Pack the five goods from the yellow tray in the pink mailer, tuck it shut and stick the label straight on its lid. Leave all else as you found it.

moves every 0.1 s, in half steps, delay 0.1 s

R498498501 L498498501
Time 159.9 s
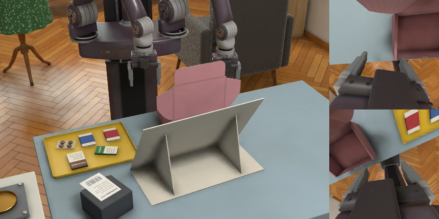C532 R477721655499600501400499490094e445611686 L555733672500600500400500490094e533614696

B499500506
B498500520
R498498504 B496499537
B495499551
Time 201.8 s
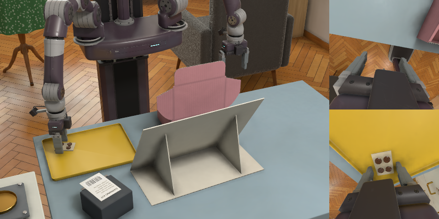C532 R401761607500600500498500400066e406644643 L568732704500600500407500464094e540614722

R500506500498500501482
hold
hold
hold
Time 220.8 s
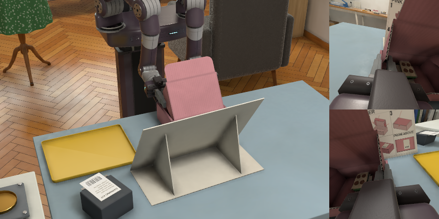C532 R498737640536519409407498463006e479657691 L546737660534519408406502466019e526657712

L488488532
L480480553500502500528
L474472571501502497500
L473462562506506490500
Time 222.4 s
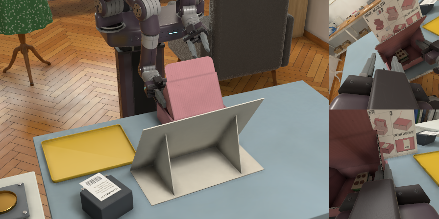C532 R498737640536519409407498463006e479657691 L532699678520545413419558512047e521604746

L495456475520516475500
L501464465522516474500
L503470457522516474500
L506474450520516475500
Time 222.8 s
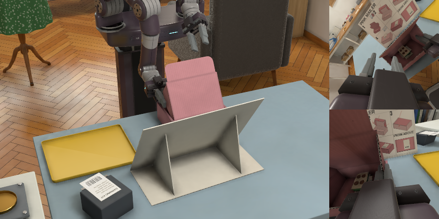C532 R498736640536519409407498463006e479657691 L532690671519555419435569531047e522598753

L507476448519516473500
L506484450519516473500
L505498456520518475500
L504516459520518475500
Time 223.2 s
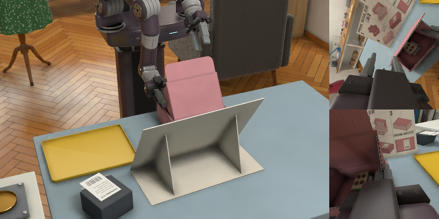C532 R498736640536519409407498463006e479657691 L533687660521563425454574550047e523598747

L502534464519516473500
L497542479517514477500
L489540497510508485500
L485536513505504493500
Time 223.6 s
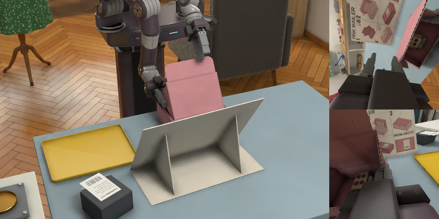C532 R498736640536519409407498463006e479657691 L533694653524569432473572564047e521602737

L480536525506502499500
L477540525505500501500
L477548520506500503500
L479556512509500504500
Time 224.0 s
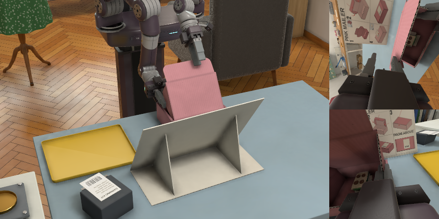C532 R498737640536520409407498463007e479658691 L529702657525571434475570567045e518605734

L484560500509500504500
R501496502 L490556490508500502500
L491552484506500503500
L492544482506500503488
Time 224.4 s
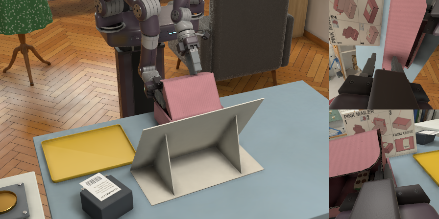C532 R498737640535520408407499464007e479658691 L526714656523576440474565571046e517611726

L494534482505500504500
L496520486502502503500
hold
hold
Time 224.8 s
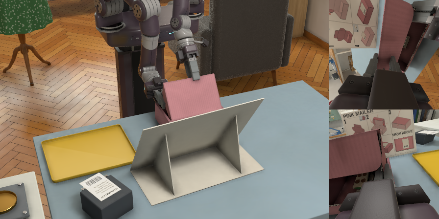C532 R498737640534520408406498465007e480658691 L525718654522578442472562573035e517614723

hold
hold
hold
L501502502500500500511
L502494508
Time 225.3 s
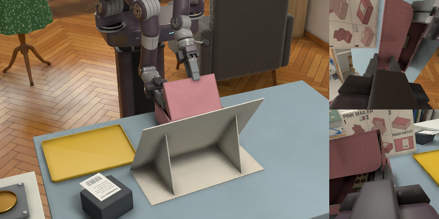C532 R498737640534519408406498465007e480658691 L525718654522579443472562574035e517614723

R502494503498494501500 L505488516496502500500
R498496504498492504500 L508486518492502498500
R496496505498492504500 L505490513
R497498502498492504500 L501496506
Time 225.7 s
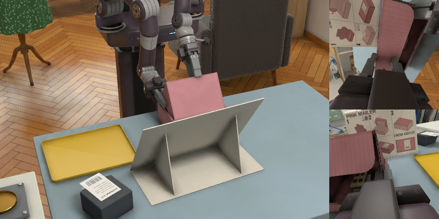C532 R498737640539519410408496460006e478658690 L527716657522577440473564572047e517612726

hold
hold
hold
hold
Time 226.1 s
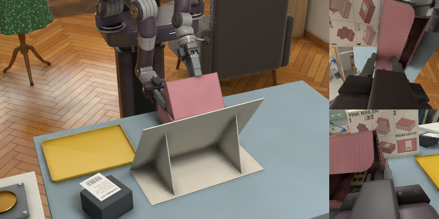C532 R498737640540519410409495458006e477658689 L527716656522577440473564572047e517612726

L506506490501500502500
L510512478503500501488
L510518478505498501500
L506524487
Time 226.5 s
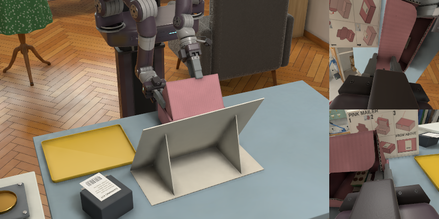C532 R498737640540519410409495458006e477658689 L528718653522578441473563573036e518614723

L505520493503500501500
L502510499
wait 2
R499496503
hold
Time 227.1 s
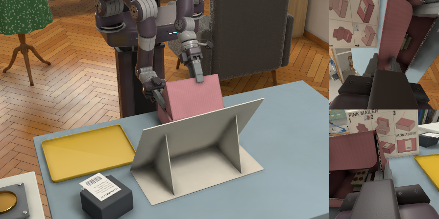C532 R498737640540519410409495458006e477658689 L529720652522578442473562574037e519615721

hold
R499496503500500500512
hold
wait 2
R495496512
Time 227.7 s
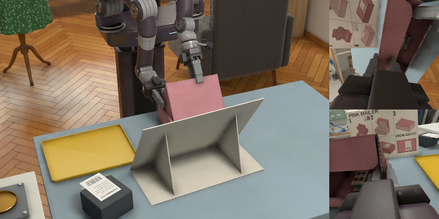C532 R498737640540519410409495458018e477658689 L529720652522579442473562574036e519615721

R486490531
R474484552
R465482567498500504500
R459484553494498513500 L500504504497500499500
